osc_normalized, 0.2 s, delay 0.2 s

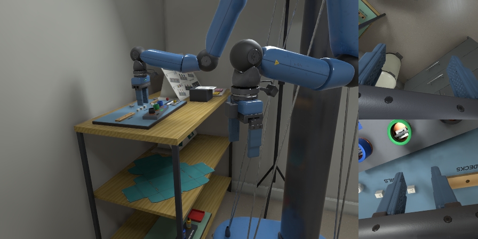R 486 -422 933, 0 0 -100, 59 81 0, 40. L 288 215 939, 0 0 -100, 0 100 0, 94. Base. Camera 578 749 1200, -21 -93 -30, -97 24 -5

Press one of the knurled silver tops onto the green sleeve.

[0.083, -0.260, -0.028, 0.000, 0.000, 0.000, 0.16, 0.000, 0.000, 0.000, 0.000, 0.000, 0.000, -1.00, 0.000, 0.000, 0.000]
